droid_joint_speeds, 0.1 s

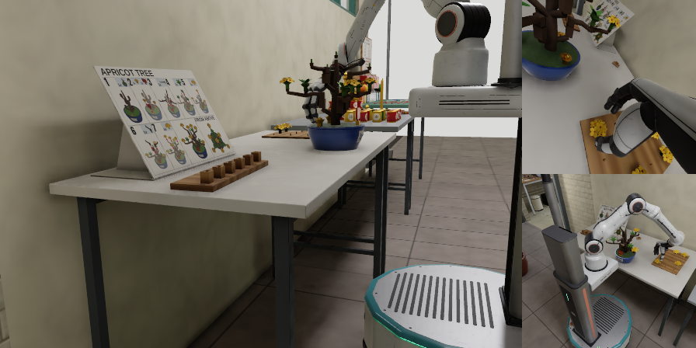R joints 43 42 94 26 69 -137, 542 -271 824, -6 6 -100, 67 74 0, 70, tips 21 21 177, 34 112 179, 9 112 178, -14 57 94, -30 56 85. Torso joints 526. Base. Camera 70 1471 945, 39 -90 -19, -92 -39 -2

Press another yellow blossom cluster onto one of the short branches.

[0.02, 0.15, -0.03, 0.08, -0.10, -0.08, 0.58, 0.000, 0.010, 0.000, 0.000, -0.014, 0.000, 0.000, -0.013, 0.000, 0.000, 0.000, 0.000, 0.000, 0.000, 0.000, 0.001, 0.000, 0.000, 0.00]
